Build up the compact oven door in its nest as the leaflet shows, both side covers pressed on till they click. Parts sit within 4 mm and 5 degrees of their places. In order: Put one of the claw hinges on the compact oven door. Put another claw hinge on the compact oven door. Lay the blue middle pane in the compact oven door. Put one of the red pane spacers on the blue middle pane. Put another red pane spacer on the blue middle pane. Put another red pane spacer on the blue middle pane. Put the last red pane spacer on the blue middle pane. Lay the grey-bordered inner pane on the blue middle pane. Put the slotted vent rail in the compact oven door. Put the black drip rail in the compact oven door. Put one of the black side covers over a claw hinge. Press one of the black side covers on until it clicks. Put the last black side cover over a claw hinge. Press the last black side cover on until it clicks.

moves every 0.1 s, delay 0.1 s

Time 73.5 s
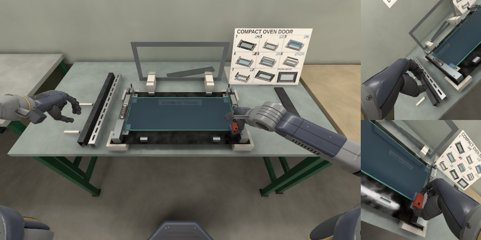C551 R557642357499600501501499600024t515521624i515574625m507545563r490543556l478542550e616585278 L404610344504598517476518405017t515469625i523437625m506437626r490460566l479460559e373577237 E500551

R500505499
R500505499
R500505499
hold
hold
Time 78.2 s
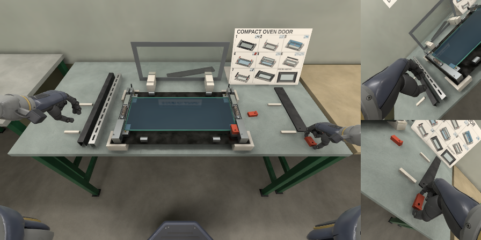C551 R644658351500600500488500599030t515515624i515577625m507543574r490540566l479539560e620591256 L404610344504598517476518405017t515469625i523437625m506437626r490460566l479460559e373577237 E500551

Rt500504500i500495500
Rt500504500i500495500
Rt500504500i500494500
Rt500501500i501497500
Rt500506499i501492499r500500499l500500499
R501501498t501511498i502487497m500500497r500500497l500500497
R500495498t501514497i502484496l501500497
R500485498i502485497m500500497r500500497e505489497
R500472499t501515497i502485497m500500497r500500497l501501498e507482495
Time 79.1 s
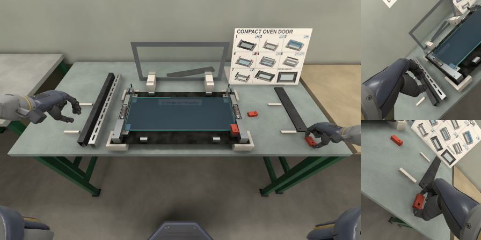C551 R644657351500600500488500599024t515519624i515573625m507543571r490540563l479539557e621589255 L404610344504598517476518405017t515469625i523437625m506437626r490460566l479460559e373577237 E500551

R500463499m500500497l500500498e507480495
R499456499m500500497r500500497l500500498e507478495
R499454499m500500497r500500497l500500498e507476496
R500457499e506477498
R500463500m500500497r500501498l500501498
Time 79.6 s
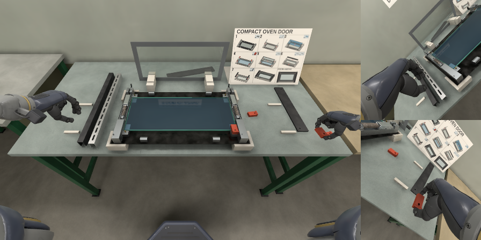C551 R644636351500600500488500599024t515519624i516573625m507543566r491540559l479540554e624577252 L404610344504598517476518405017t515469625i523437625m506437626r490460566l479460559e373577237 E500551

R499473499
R499483499
R500491499m500501499r499501499l500501499
hold
hold
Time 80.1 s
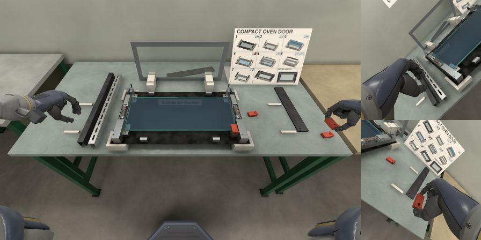C551 R644625351500600500488500599024t515519624i516573625m507544564r490541557l479541552e625574252 L404610344504598517476518405017t515469625i523437625m506437626r490460566l479460559e373577237 E500551

Rt502515497m500501499r500501499l500501499
hold
B502506500
B506517500
B510530500
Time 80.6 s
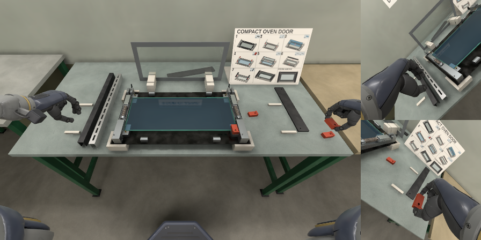C551 R644626351499600500488500599025t516519624i515573625m507545563r490542556l478542551e625574252 L404609344504598517476518405017t515469625i523437625m506437626r490460566l479460559e372577237 E500551

B513541500
B516550500
B518556499
B519559499
B519559500
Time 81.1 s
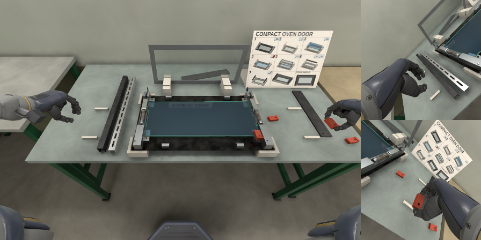C551 R644625351500600500488500599025t516519624i515573625m507545563r490542556l478542551e625574252 L404610344504598517476518405017t515469625i523437625m506437626r490460566l479460559e373577237 E500551

B518557500
B516552500
B514545500
B512536500
B508525500
